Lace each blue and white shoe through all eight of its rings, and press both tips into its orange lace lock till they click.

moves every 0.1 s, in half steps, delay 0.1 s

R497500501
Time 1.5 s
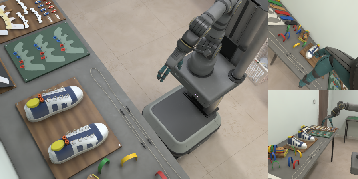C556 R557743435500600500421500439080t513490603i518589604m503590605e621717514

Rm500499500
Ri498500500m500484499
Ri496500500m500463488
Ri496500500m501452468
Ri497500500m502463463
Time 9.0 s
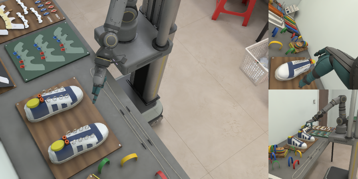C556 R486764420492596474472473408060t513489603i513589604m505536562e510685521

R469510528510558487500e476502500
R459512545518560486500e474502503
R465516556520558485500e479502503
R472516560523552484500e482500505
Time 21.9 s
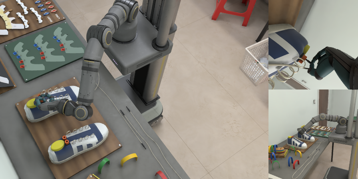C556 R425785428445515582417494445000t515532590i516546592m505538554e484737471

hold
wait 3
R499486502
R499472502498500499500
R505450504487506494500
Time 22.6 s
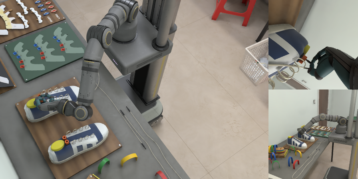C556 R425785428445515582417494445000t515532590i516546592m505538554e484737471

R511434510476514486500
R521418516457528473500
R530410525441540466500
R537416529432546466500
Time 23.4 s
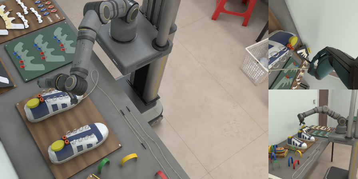C556 R435763435486569571401496485000t515532590i516546592m505538554e481715482

R549464541449562505500
R552468544449562505500
R554474545449562505500
R554482545452564508500
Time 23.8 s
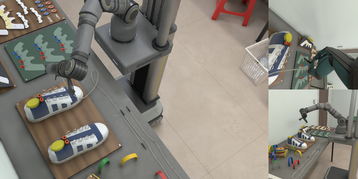C556 R445758441506588547403494523000t515532590i516546592m505538554e482706490

R556494546458568509500
R559510548469578514500
R564526548478586514500
R566542548484592515500
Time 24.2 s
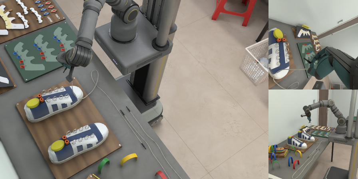C556 R455758448513597520421498562000t515532590i516546592m505538554e485698500

R564550548487590514500
R556550542490578513500
R544542534493562510500
R526526521497538505500
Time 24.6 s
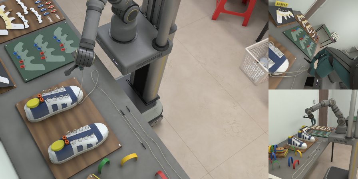C556 R466766455511599505461500592000t515532590i516546592m505538554e487695502

R511512510499518502500
R503502504
hold
hold
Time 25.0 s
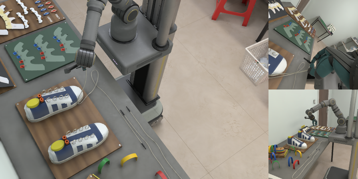C556 R469769457510599503473500596000t515532590i516546592m505538554e487695503

hold
hold
hold
B500501500
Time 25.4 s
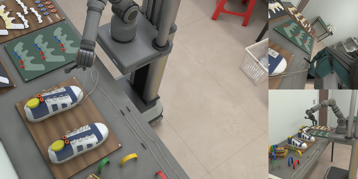C556 R469768457510599503472500596000t515532590i516546592m505538554e488695503

B500508500
B501521500
B501536500
B502549500
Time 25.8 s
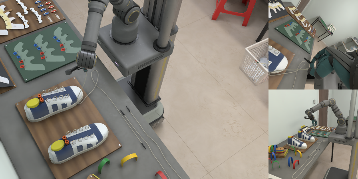C556 R471768453510599503472500596000t515532590i516546592m505538554e489695500

B502558500
B502563499
B502565499
B502563500
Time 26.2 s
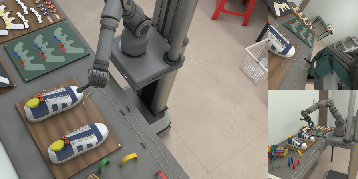C556 R484768432510599503472500596000t515532590i516546592m505538554e501695482

B502558500
B502549500
B502537499
B501523500
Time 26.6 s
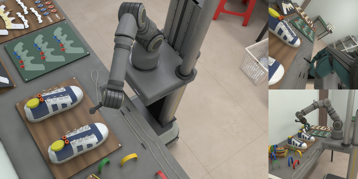C556 R496768413510599503472500596000t515532590i516546592m505538554e514695461

hold
hold
hold
hold
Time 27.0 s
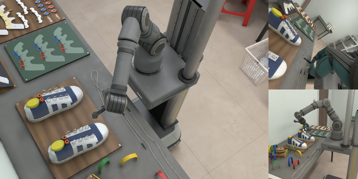C556 R497768411510599503472500596000t515532590i516546592m505538554e517695457

hold
hold
hold
hold
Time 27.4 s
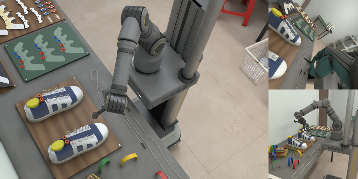C556 R498768410510599503472500596000t515532590i516546592m505538554e517695457

hold
hold
hold
hold
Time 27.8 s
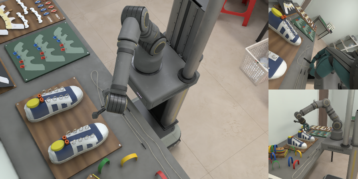C556 R498768410510599503472500596000t515532590i516546592m505538554e517695457

hold
R503526499496522503500
R508554497494546504500
R514584493490572507500
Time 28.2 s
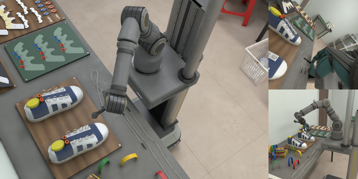C556 R498770410510600502478501598000t515532590i516546592m505538554e516695456

R514594493489586508500
R511592494486592507500e452528499
R503580495482592505500e437528521
R481562484474590503500e426530540
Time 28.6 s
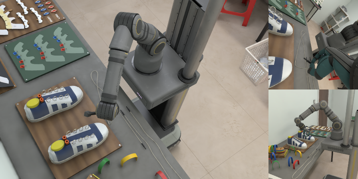C556 R500786408503600492527507596000t515532590i516546592m505538554e511699453

R456548471469584505500e429530548
R434530458464572505500e433532548
R423516448463558507500e439536544
R419506447467542509500e447540537
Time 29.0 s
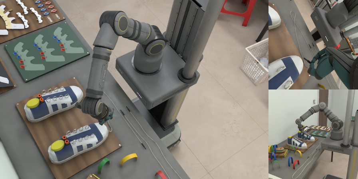C556 R493794402492596475568524570000t515532590i516546592m505538554e498705460

R424504449473530510500e453544524
R448518465483518508500e460544514
R475532484e467540509
R493532497e480528506
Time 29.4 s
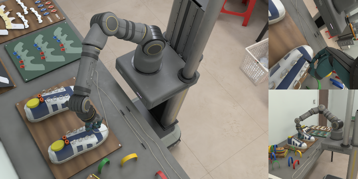C556 R481795394483592464577535553000t515532590i516546592m505538554e490712464

hold
hold
hold
hold
hold
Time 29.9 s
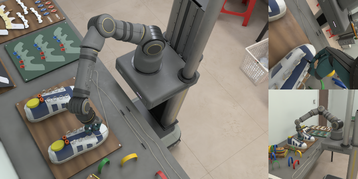C556 R481800394482591463577536552000t515532590i516546592m505538554e487716465

hold
R503510504506506505500e498506495
R504518506514512509500e496512489
R499522513517514510500
R490518517519512511500
R484514519518510513500
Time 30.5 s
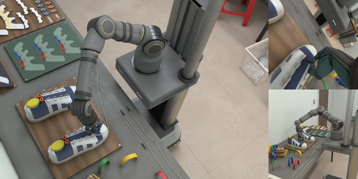C556 R481802395477592469579536550000t515532590i516546592m505538554e487717464

R485512517518510513500
R490512513517508510500
R491510509514508509500t500503498
R493506506508504506500t500501500i500499500
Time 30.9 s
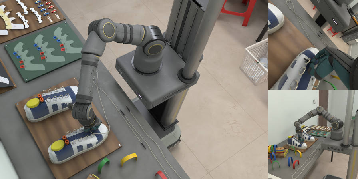C556 R478805398469593481579537549000t515532590i516546592m505538554e488717460

Rt500499500i500501500
R499500502502500501500t500498500i500502500
Rt500498500i500502500
Rt500495500i499506500m500499502
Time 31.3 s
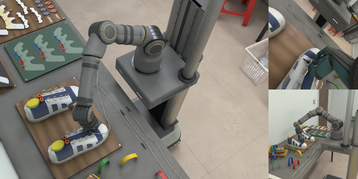C556 R477805399466593485579537549000t514531590i516546592m505538554e488718459

R499498502t500497500m500499505
Rm500500505
Rt500499500m500500505
Rm500500504
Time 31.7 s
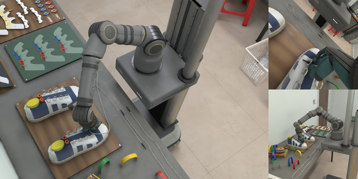C556 R477805399466593486579537549004t514528590i515552592m505537558e488718459

R499498502
R505484504496498498500
R511470510490494493500m500500501
R509462518470482479500
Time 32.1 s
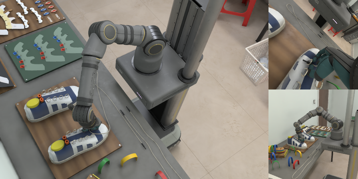C556 R478805399466593485579537550005t514527590i515552592m505536561e488717459

R504468524450470465500e464508614
R490480531434464458500e449542642
R479494535430464456500e444584644
R470512530436470461500e455602620
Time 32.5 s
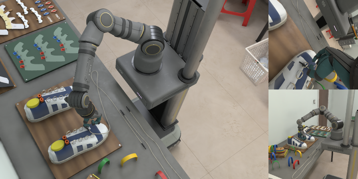C556 R479800402485590460578536552005t514527590i515552592m505536562e484717475

R469528523449476467500
R476526513468486478500
hold
R496504503495498497500
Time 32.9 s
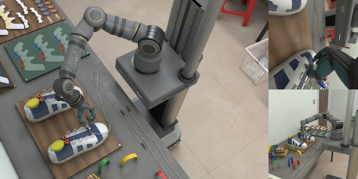C556 R475802405511573432577537552005t514527590i515552592m505536562e477733491

hold
hold
hold
hold
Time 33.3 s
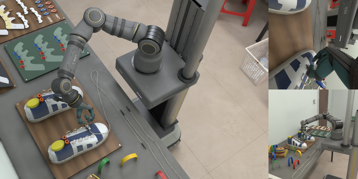C556 R475803405513571431577537552005t514527590i515552592m505536562e477735492

R493506490509478504500
R490514484514460509500
R492518479514460509500
R497518483t500502500i500497500
Rt500504500i500494500
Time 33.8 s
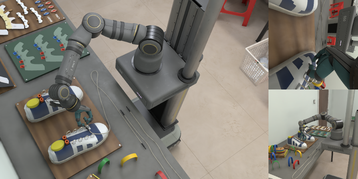C556 R474805403521575438566536566005t514527590i515552592m505536562e476736484

R502504496t500504500
Rt500504500i501494499
R500500500i501494499
Rt500503500
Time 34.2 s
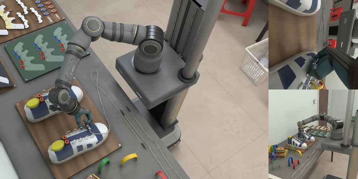C556 R474806402522576439564536568000t514531590i515547592m505536562e476737481

Rt500500499i500499499
R500500500t501502498i501498498m500500499
Rt501504497i501497498m500500497
Rt500502498i500499499
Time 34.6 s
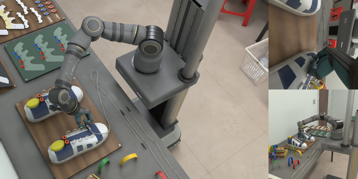C556 R474806402522576439564536568000t514531590i516544591m505536562e476737481

R499500502t500502499i500498499m500500497
R497504507497506496500m500500497
R493508514494514495500
R493514519490520493500m500500498
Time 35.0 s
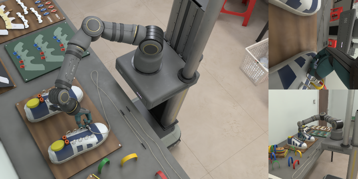C556 R474806402522576439564536568000t515532590i516544591m505537558e476737482

R494516517488522492500
R496520514490520493500
R498520510492518494500
R499514506495512496500t500501500i500499500
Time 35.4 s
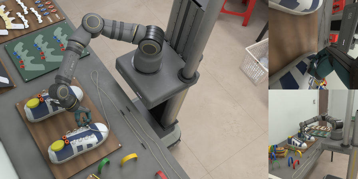C556 R473809405517571432573537557000t515532590i516544591m505537556e476739489

Rt500499500i500501500
R500502500498502499500t500498500i500502500
Rt500497500i500503500
Rt500496500i500503500
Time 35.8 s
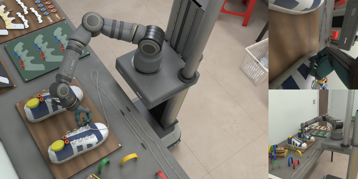C556 R473811405515569430577536552000t515531590i516544591m505537556e476740491

Rt500495500i499505500
hold
R500498500i499504500
Rt500501501
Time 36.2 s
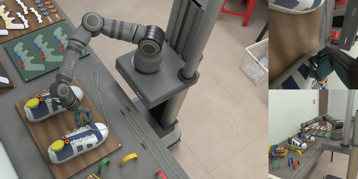C556 R473811405515569429577537552003t515527589i516549590m505537556e476740491

R499498502t500502500i500502501
R498490508
R499482513i500500501
R504472506i500501500m500500502
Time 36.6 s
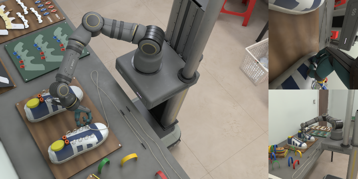C556 R473810406515569429577537552004t515527590i515551591m505537556e476740492

R509470495t500499500m500500504
R510476489t500499501m500500505
hold
Rm500500502
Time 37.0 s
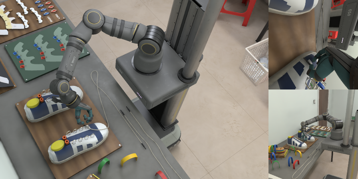C556 R474806406515569429577537552004t515527590i515552591m505536560e477738493

Rm500500501
R499500502
Rm500500501
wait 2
R499510502500512482500e497528507
R497520501499522469500e495560515
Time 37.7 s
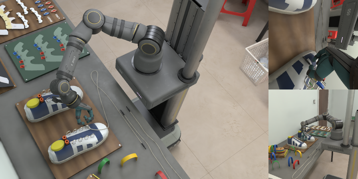C556 R474805406515569429577537552004t514527591i515552591m505536562e477737493

R499524497499522469500e496562514
R500518491t500502500i500498501e496544503
Rt500505500i500496501e498516495
Ri500496500
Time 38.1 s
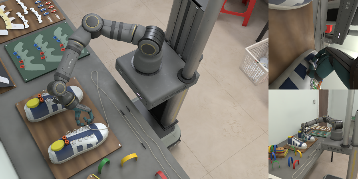C556 R474809405518567427587524543004t515527591i515552591m505536562e476746494

R500504496500500500500i500496501
Rt500503500i500496501
Ri500496501
Rt500499499i500501500
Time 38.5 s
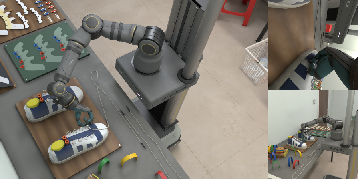C556 R474809405518566428587524543000t514531591i516547591m505536562e476747494

Rt501502498i501499499m500500499
R502498496503500504500i501498499m500500497
R500484500514496522500t500503499
R498470504529490542500i500497499m500500497
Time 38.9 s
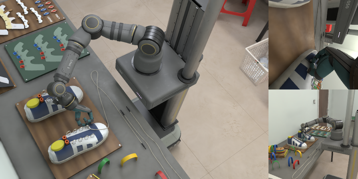C556 R474809405518567428587524543000t515532590i516546590m506536561e476747494

R497454505537476553500t500504498i500496498m500500497
R495446506540464552500t501505498i500495498
R494440504538450546500m500500497
R493436501538440542500t501503499i501497499
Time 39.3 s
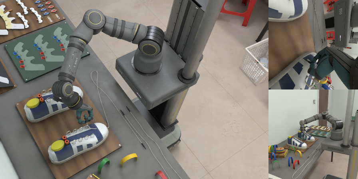C556 R473803406506582442573536558000t515532590i516546591m506536558e477732487

R496436500538436538500i501496498m500500497
R498442499538434536500t501505498i501496497
R498452499535434534500i501495497
R500464496533430533500t501506497m500501498
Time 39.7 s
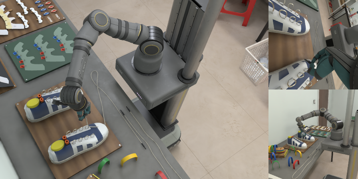C556 R472793407502593463537534586000t515532590i516545591m506536555e482722474

R499472493528428529500t501505497
R499478488526426525500t500503499i500497498
R497482483523424522500t500502499i500498498m500500501
R499484479524424520500
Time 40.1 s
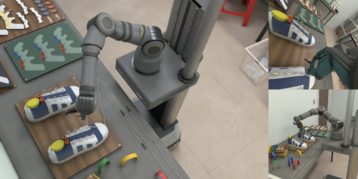C556 R472788406496598480492520598000t515532590i516545591m506537553e487717466

R498486475524422520500m500500502e515488474
R498488475523424522500
R498490475523422522500
R499492478523424522500
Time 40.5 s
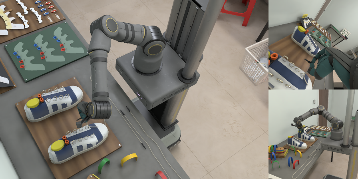C556 R472785403491599491447503585000t515532590i516546591m506537555e490714461

R500494480523422522500
R501496483523422522500
R501500487526418521500e512476517
R502504490528412520500e511474523
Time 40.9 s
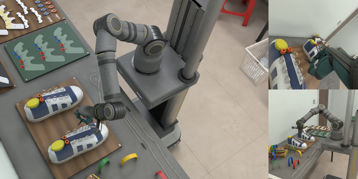C556 R471784399480598498416484551000t515532590i516546591m506537555e493710460

R503510493530406521500t500503499i500496498e510472531
R503514493530404521500m500500499e513470537
R504520495531406519500t501504498i501495497e511474538
R502524496527414517500t501505498m500500498
